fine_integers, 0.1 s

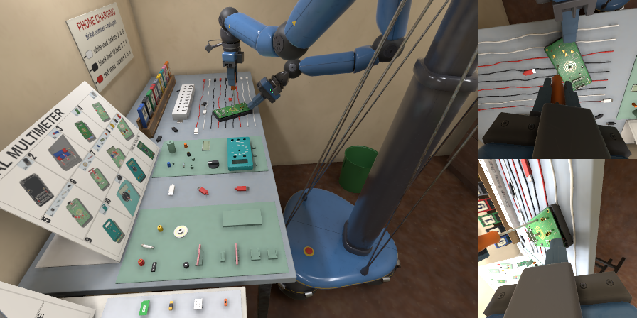R 450 -113 31, 68 34 -66, -59 -29 -76, 0. L 530 -115 130, 1 0 -100, -12 99 0, 23. Base. Camera 153 751 509, 30 -70 -65, -93 -36 -4
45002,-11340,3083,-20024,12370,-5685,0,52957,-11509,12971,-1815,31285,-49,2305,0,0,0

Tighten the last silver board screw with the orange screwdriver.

44862,-11388,2295,-20190,12461,-5529,47,53169,-11520,13743,-2224,31257,90,0,-1,-7,4
